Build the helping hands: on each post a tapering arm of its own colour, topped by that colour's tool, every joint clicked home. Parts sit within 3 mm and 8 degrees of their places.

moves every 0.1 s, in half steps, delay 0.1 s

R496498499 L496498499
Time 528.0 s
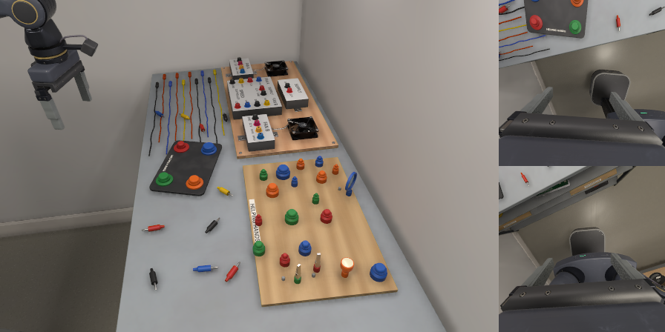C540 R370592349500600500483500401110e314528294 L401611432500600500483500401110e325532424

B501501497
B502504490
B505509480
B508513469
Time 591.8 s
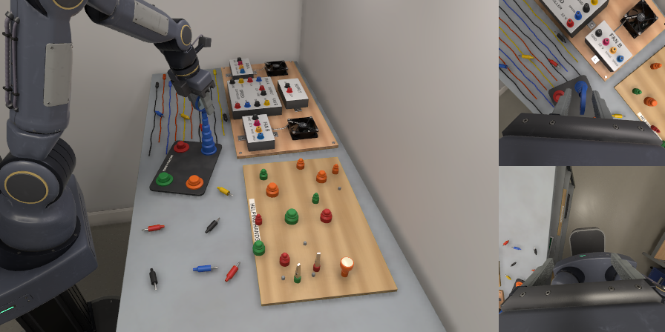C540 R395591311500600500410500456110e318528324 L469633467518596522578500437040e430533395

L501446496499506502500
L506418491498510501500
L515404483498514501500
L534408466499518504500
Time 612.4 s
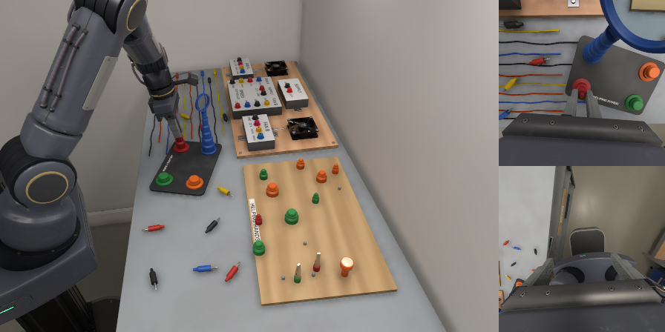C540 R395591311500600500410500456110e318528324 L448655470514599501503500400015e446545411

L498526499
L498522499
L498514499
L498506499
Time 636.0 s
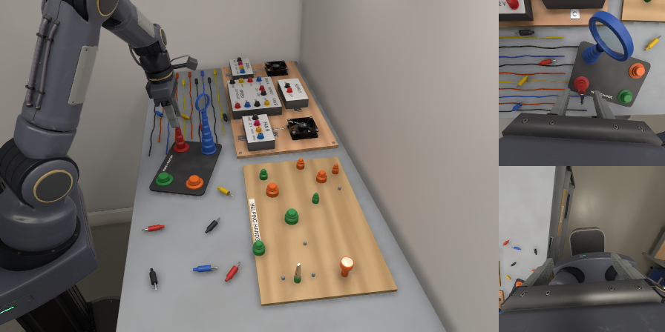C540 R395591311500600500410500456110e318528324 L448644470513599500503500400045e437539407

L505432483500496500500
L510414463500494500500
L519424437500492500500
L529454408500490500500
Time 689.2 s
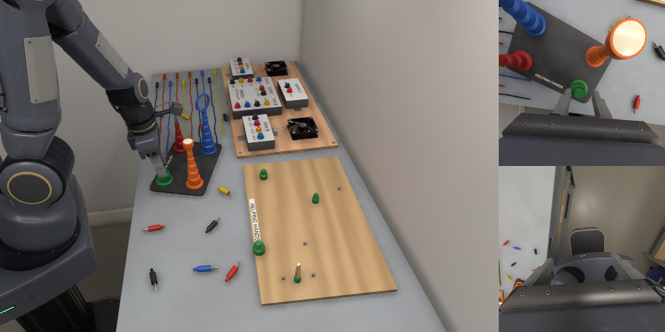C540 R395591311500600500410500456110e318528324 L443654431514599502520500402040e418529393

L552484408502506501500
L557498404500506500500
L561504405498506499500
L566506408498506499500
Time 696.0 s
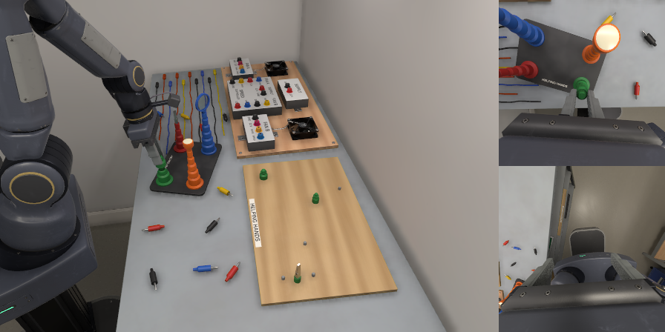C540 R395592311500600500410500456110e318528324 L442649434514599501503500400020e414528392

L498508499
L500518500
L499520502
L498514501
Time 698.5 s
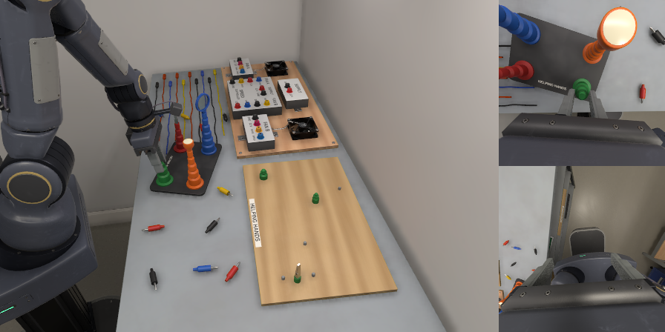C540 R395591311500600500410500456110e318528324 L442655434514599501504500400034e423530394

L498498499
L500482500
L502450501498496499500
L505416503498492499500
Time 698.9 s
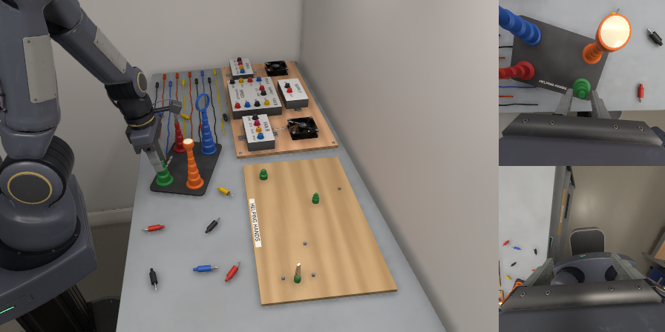C540 R395592311500600500410500456110e318528324 L442652434514599500504500400034e420529394

L509394506500486500500
L527392514502482501500
L551402520499482502500e481498472
L576438527499482502500
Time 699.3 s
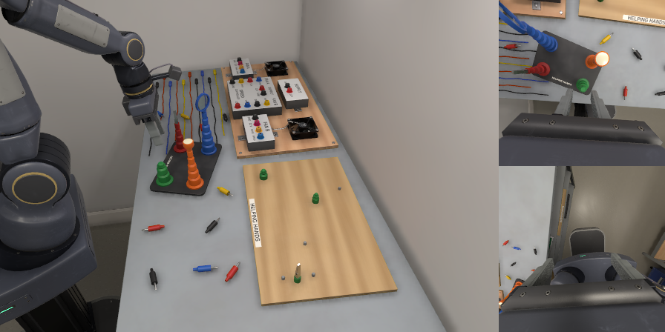C540 R395592311500600500410500456110e318528324 L446631436514599503514501401034e401526385

L596486534498482499500
L609522534498482499500
L609538525498482499500
L611544511501480498500
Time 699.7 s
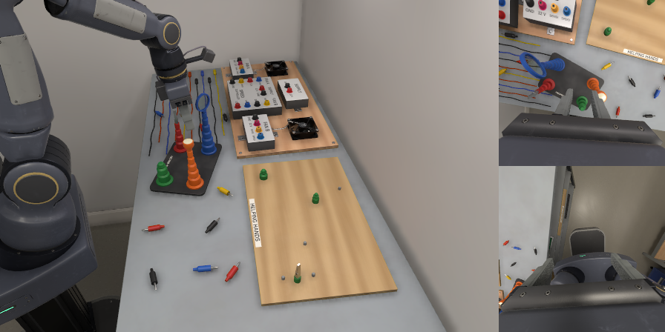C540 R395591311500600500410500456110e318528324 L466629443512599503526500404034e413528390

L610546499501482498500
L610546484501482498500
L607544473501482498500
L603552466501482498500
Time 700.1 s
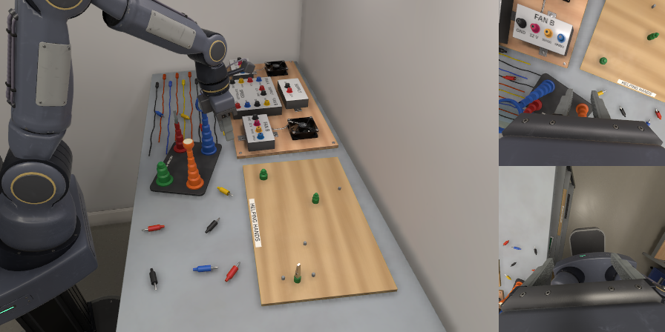C540 R395592311500600500410500456110e318528324 L489638442512599505539500408034e431533396

L592562465501482498500
L574570472501482498500
L549574480501486498500
L523558492501490498500
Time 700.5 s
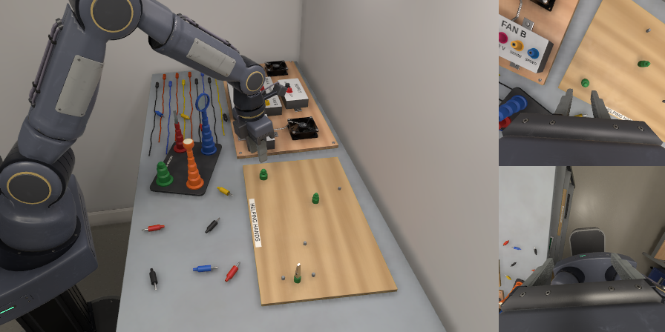C540 R395592311500600500410500456110e318528324 L506651436511599507550501414034e447542398

L505530497
hold
hold
L498498499
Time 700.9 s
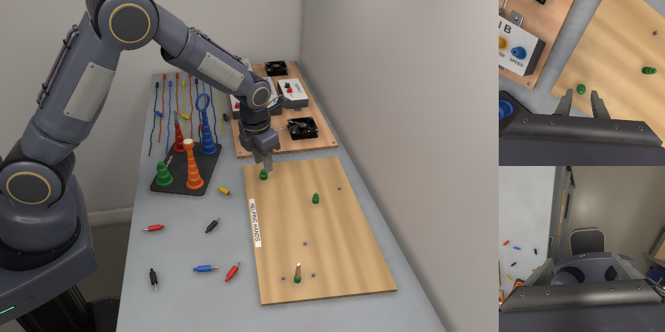C540 R395592311500600500410500456110e318528324 L508657435512599508553500415034e453546398

L498506499
L496516501
L495526503
L496530501
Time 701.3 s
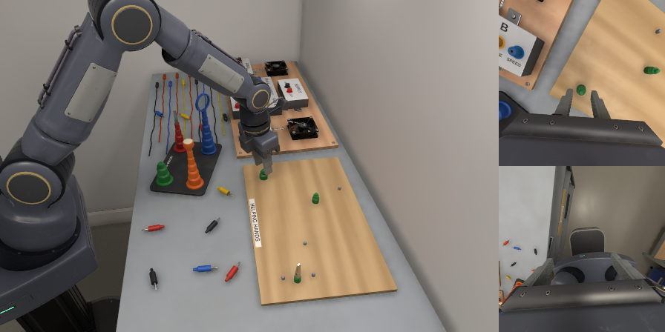C540 R395592311500600500410500456110e318528324 L508659435512599508553500415034e454547399

L496522499
L498510499
hold
L498498501
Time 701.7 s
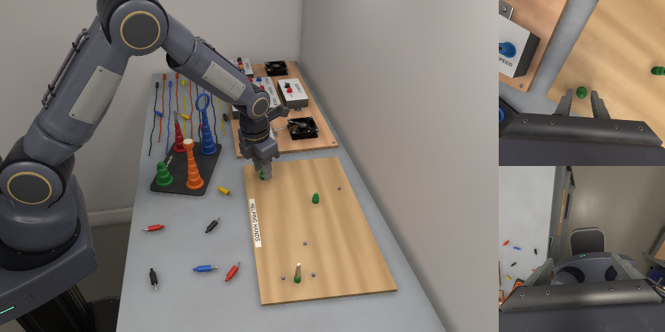C540 R395592311500600500410500456110e318528324 L508664435512599508553500415034e456549399

hold
L498498501500500500466
L498498499
hold
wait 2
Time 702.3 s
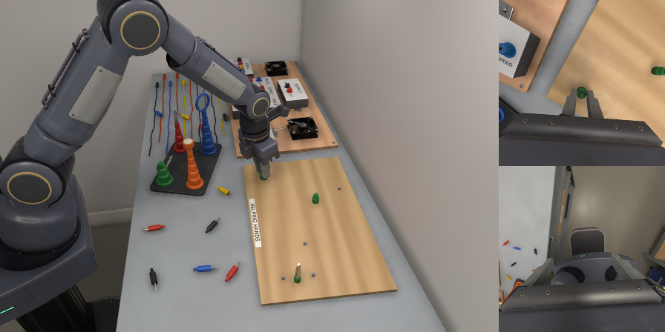C540 R395592311500600500410500456110e318528324 L508664435512599508553500415016e456549399

hold
L495484503
L491462504
L473438509
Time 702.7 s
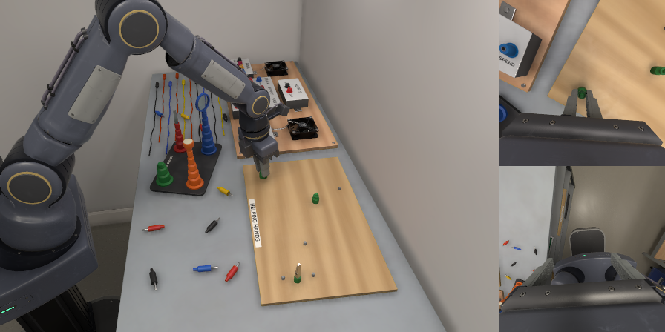C540 R395592311500600500410500456110e318528324 L507662435512599508553500415016e455548399

L448424517
L424422527
L411432532
L402440532
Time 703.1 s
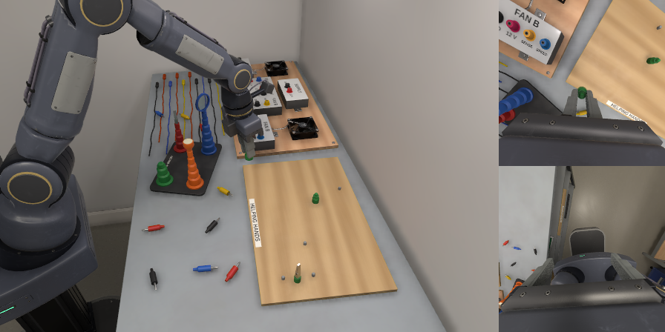C540 R395592311500600500410500456110e318528324 L496647439512599508553500415016e444540398

L398444526
L394446517
L393446504
L394446492
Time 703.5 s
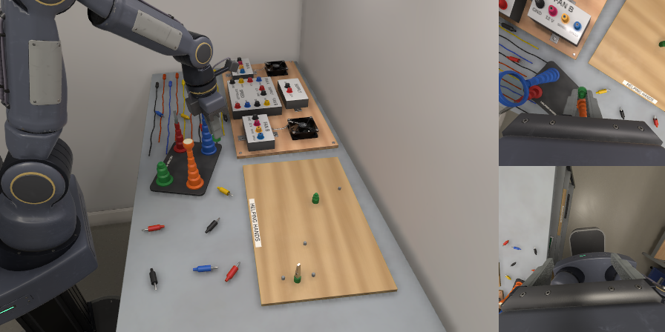C540 R395592311500600500410500456110e318528324 L475636444512599508553500415016e427531395

L396448480e402478455
L396460470
L394480463
L410518465
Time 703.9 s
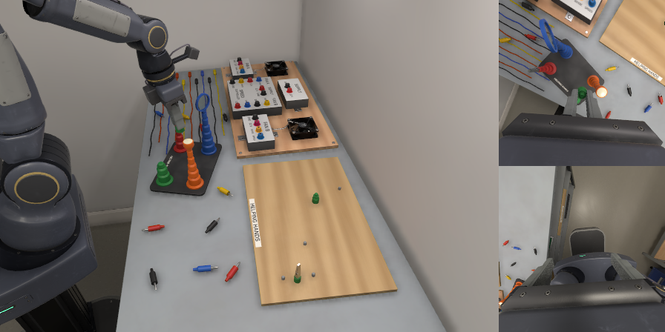C540 R395592311500600500410500456110e318528324 L454627439512599508553500415016e406527386

L432560475
L460584485
L481580493
L492552498
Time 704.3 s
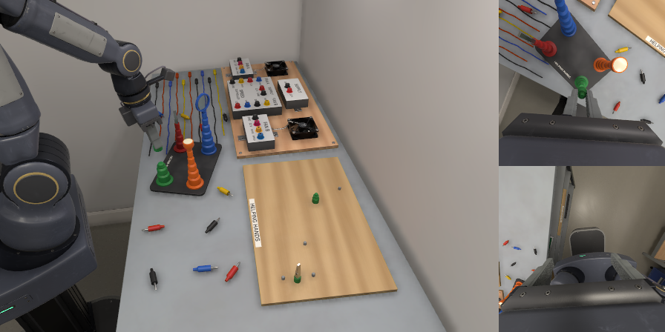C540 R395592311500600500410500456110e318528324 L442639434512599508553500415016e400526384

L496524501
hold
hold
hold
hold
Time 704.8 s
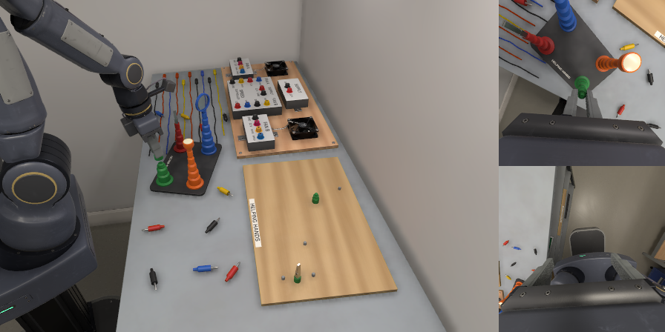C540 R395592311500600500410500456110e318528324 L442644434512599508553500415016e406527387

L501510498
L501520498
L500520500
L500514500
L498512499
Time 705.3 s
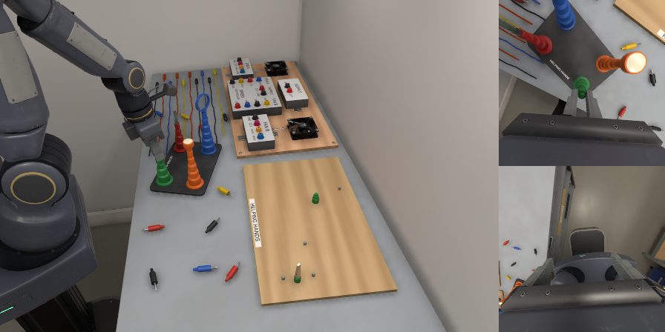C540 R395592311500600500410500456110e318528324 L442647434512599508553500415016e409527389

L496512499
L498514501
L498514499
L498514499
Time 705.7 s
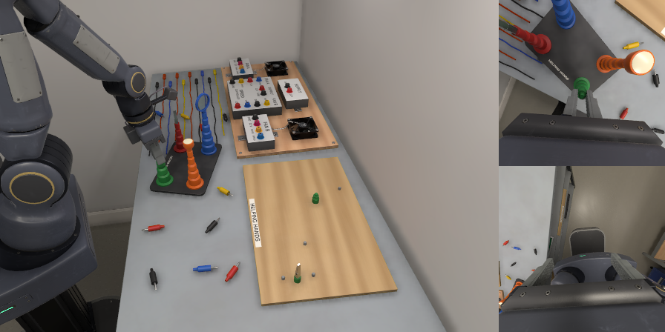C540 R395591311500600500410500456110e318528324 L442649434512599508553500415016e412527391

L498520499
L498522499
hold
L498516499
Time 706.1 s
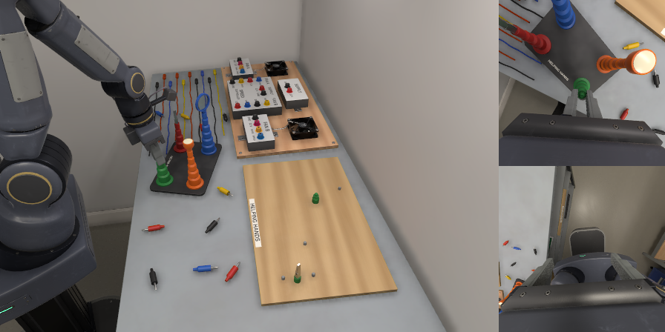C540 R395592311500600500410500456110e318528324 L442650434513599508553500415016e412527392

L498510499
L498502499
L498496499
L498494499
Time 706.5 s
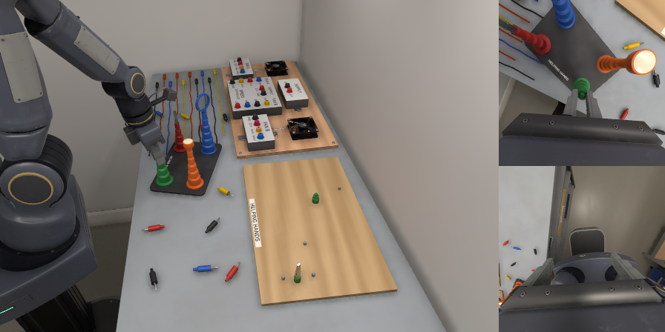C540 R395592311500600500410500456110e318528324 L442650434512599508553500415016e412528391

hold
hold
L498494501500500500517
hold
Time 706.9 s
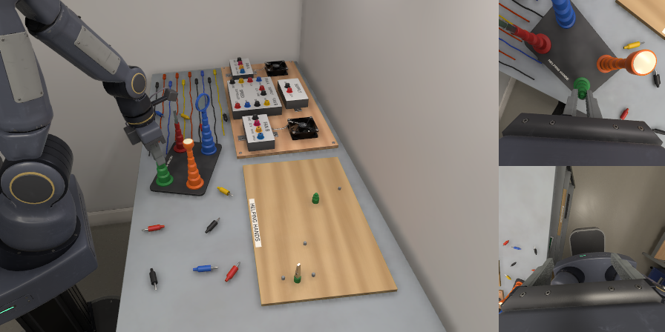C540 R395591311500600500410500456110e318528324 L442650434511599508553501415016e412528391

hold
hold
hold
hold
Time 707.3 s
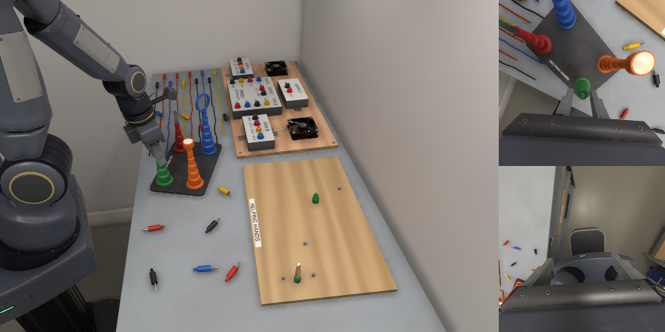C540 R395591311500600500410500456110e318528324 L442649435511599508553501415033e411527391

L499496498
L501470496498502499500
L505438497
L511410497500506500500
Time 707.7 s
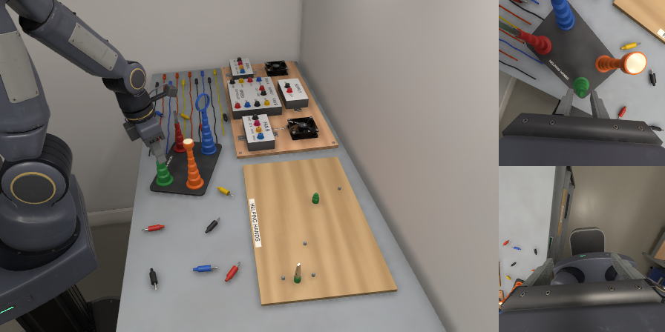C540 R395592311500600500410500456110e318528324 L442645434512599507552500415033e409527390

L524396494500508500500e432500453
L549404488500510500500e461502469
L575424483500510500500
L599462477500510500500
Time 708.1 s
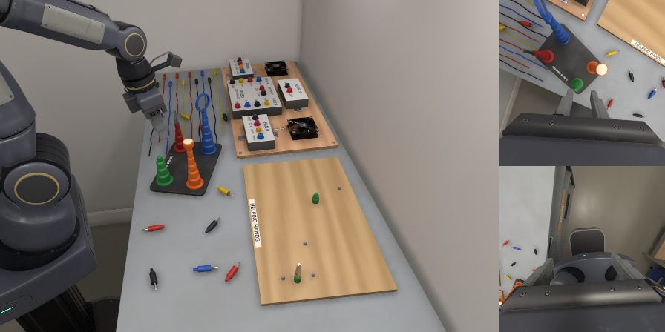C540 R395592311500600500410500456110e318528324 L450626432512599507547501412033e395527381

L608502475498510499500
L611530474498510499500
L608540475501510498500
L608544475501510498500
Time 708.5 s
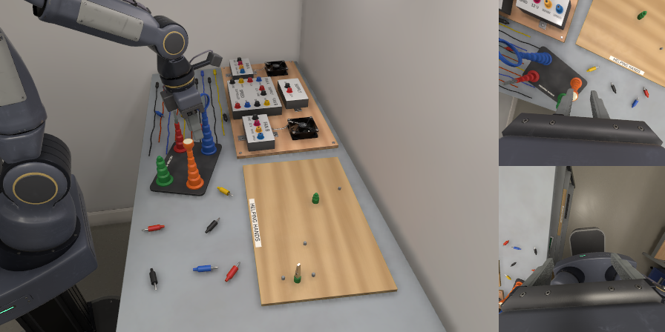C540 R395592311500600500410500456110e318528324 L471626427512599506541501409033e406527387

L611544474499510498500
L608544475499510498500
L606544475501510498500
L606544475501512498500
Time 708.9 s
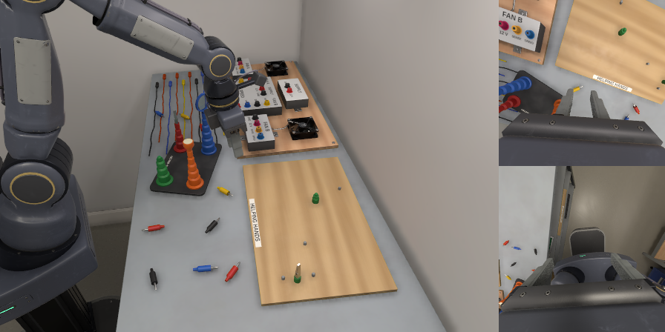C540 R395592311500600500410500456110e318528324 L494636422513599505535500406033e425531395

L606544475500510500500
L606544475500510500500
L606544475501510498500
L606546477501510498500
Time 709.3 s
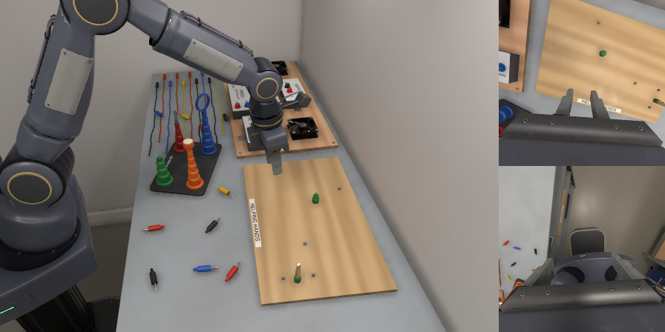C540 R395592311500600500410500456110e318528324 L517645417512599504528500404033e445540398

L601548478501510498500
L584548481501508498500
L564542486499508498500e552556508
L533524494
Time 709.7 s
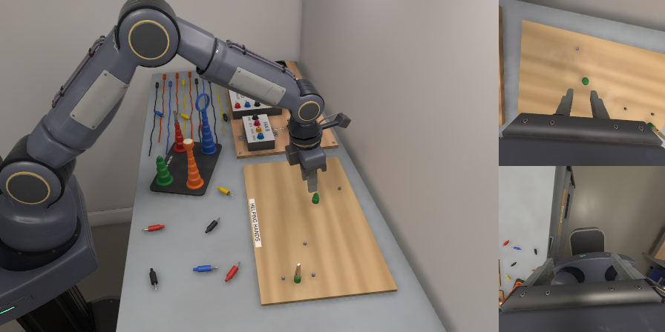C540 R395592311500600500410500456110e318528324 L536655412513599503522500402033e461554398

hold
hold
hold
hold
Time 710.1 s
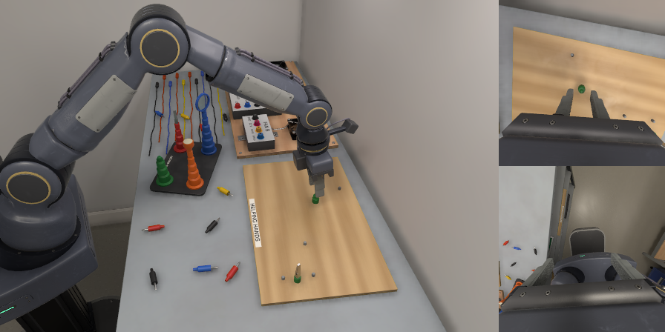C540 R395592311500600500410500456110e318528324 L539657412514599503520500402033e465558399

hold
hold
hold
L498496501
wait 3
L496510501
L496524501
